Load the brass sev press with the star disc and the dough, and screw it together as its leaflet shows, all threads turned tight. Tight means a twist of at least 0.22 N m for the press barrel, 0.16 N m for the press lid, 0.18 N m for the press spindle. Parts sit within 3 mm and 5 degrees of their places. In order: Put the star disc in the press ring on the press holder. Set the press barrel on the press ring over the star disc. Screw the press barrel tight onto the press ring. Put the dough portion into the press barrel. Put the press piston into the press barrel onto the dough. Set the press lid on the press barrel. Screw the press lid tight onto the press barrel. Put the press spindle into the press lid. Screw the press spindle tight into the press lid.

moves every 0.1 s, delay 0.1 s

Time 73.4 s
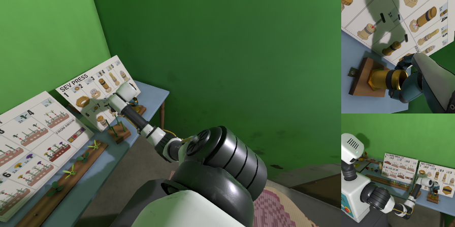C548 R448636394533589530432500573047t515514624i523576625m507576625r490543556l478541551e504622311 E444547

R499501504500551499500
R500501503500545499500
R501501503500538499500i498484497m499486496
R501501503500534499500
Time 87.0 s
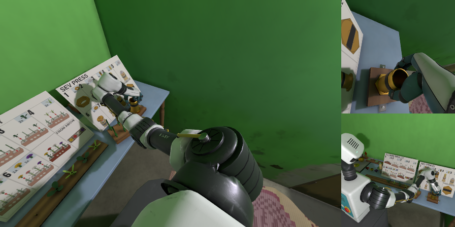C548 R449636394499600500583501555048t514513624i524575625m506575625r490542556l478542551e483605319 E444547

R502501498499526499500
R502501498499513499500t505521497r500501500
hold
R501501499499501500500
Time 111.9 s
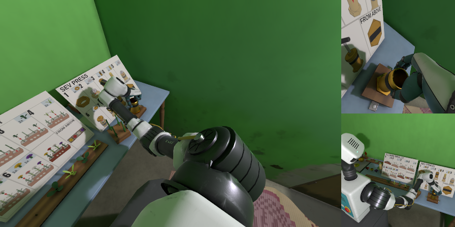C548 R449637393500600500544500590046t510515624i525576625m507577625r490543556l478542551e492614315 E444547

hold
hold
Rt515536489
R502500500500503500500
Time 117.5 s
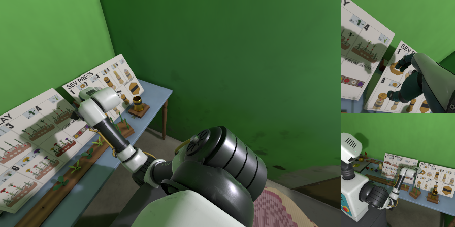C548 R410609356467591526429458556060t516510625i524584625m506584626r490540566l478539559e489625287 E444547

B494550534
B493555539
B492558541
B491558541
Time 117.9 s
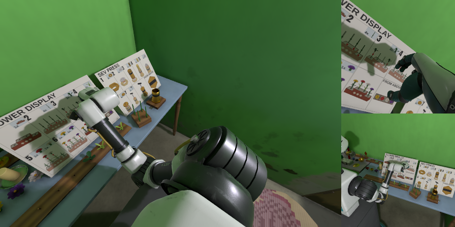C548 R409609356467591526429458556060t516510625i524584625m506584626r490540566l478539559e488625288 E444547

B491554539
B492550536
B494543530
B497534522
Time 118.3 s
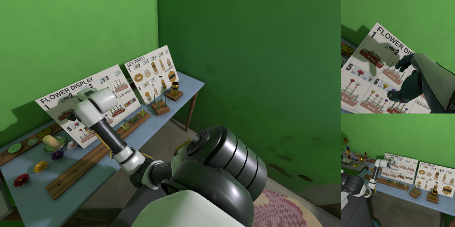C548 R408609355467591526429458556060t516510625i524584625m506584626r490540566l478539559e484624286 E444547

B499523515
B501512508
hold
hold
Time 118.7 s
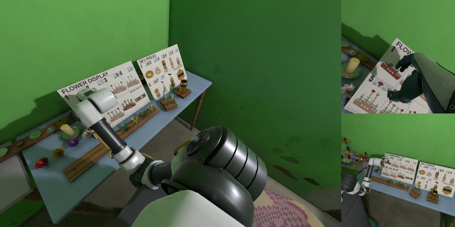C548 R407609356467591526429458556060t516510625i524584625m506584626r490540566l478539559e483624284 E444547

hold
hold
hold
hold
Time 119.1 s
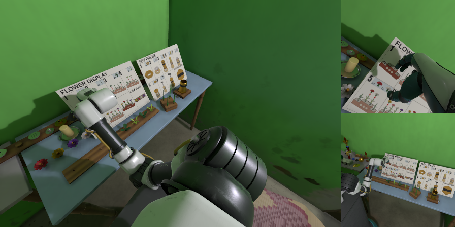C548 R407609355467591526429458556060t516510625i524584625m506584626r490540566l478539559e482624283 E444547

hold
R488501489503490498500t499502500i500498500m500497500
R475503479506479496500t500504500
R462506472509470493500t500515499i499492500m500493499r500500498l501500498
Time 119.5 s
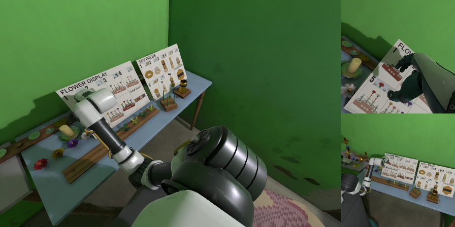C548 R406609354467591525426458552059t515510625i524584625m506583626r490540566l478539559e482624283 E444547

R454510471511466492500t500505500i500497500m500497499r501500500l501500500
R447516474512466490500t500498500i500499500m500501500
R444523481512470489500i500502500r500500501l500500501
R446527491513475488500m500502500
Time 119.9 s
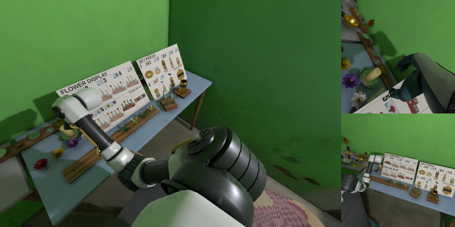C548 R385614343467591524406465504049t515516625i524579625m506580625r491540566l479539559e474619283 E444547

R451530499514479488500
R460530507515482488500
R468530510516484488500
R478524512514487490500
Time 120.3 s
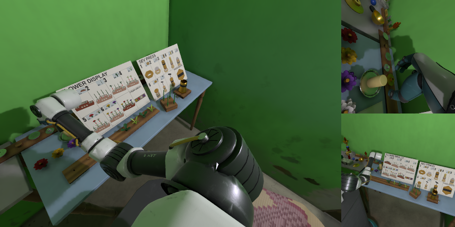C548 R367626344476591533405485472053t515513625i523580625m506581625r490540566l479539559e462606289 E444547

R485518510511491492500
R492511507507495495500
R497506503504497498500
hold
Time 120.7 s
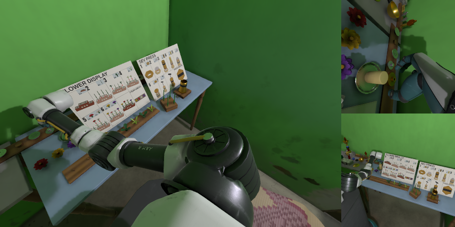C548 R362632348481589542408499460053t515513625i523580625m506581625r490540566l479539559e456596294 E444547

R500501500
hold
hold
hold
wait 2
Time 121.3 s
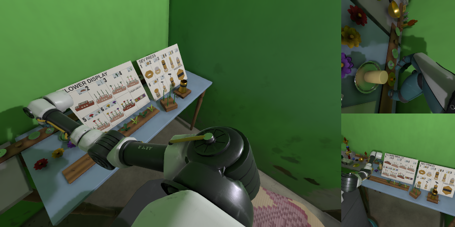C548 R361633348480588543409500459053t515513625i523580625m506581625r490540566l479539559e456595294 E444547

R500500498
R499499497
hold
hold
hold
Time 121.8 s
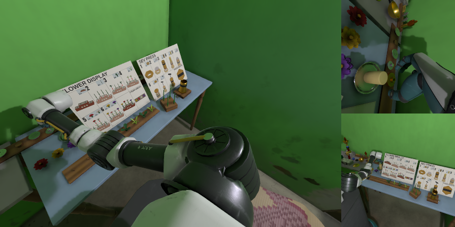C548 R361632348480588543409500459053t515513625i523580625m506581625r490540566l479539559e456595294 E444547

R502509497
R503517495500500499500
R503521495
R502519496
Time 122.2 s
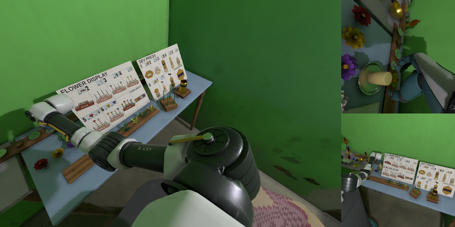C548 R362636347481588543409500459053t515513625i523580625m506581625r490540566l479539559e456596293 E444547

R502517497
R501513498
R500507499
R500503500
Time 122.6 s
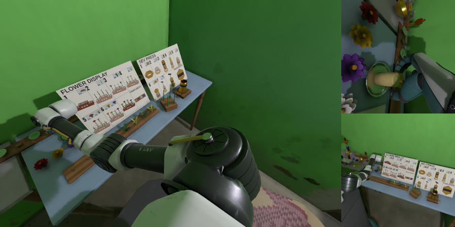C548 R362643346481588543409500459053t515513625i523580625m506581625r490540566l479539559e457598293 E444547

hold
R501501499
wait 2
Rt500506500i500495500m500495500
hold
